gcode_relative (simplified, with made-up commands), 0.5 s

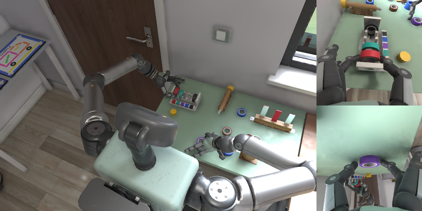R 421 -48 17, 21 58 -79, -94 34 0, 55, tips 0 -38 145, 23 101 131, 0 35 147, -23 102 129. L 636 213 55, 8 -78 -62, -100 -10 -1, 44, tips 0 33 145, 23 -79 145, 0 -28 146, -23 -78 145. Base. Camera -163 -256 1250, 45 35 -82, 49 -87 -10

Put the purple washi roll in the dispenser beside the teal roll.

T1 G91 G1 X-0.2 Y0.5 Z-0.6 A0.0 B0.0 C0.0 S29.1
T1 M100 (thumb) 0.0 12.4 -3.0
T1 M100 (index) 0.0 -8.6 7.1
T1 M100 (middle) 0.0 -19.9 -5.2
T1 M100 (ring) 0.0 -6.3 4.7
T2 G91 G1 X-1.1 Y0.0 Z-7.5 A0.0 B0.0 C0.0 S45.7
T2 M100 (thumb) 0.0 14.5 3.1
T2 M100 (middle) 0.0 -19.7 5.3
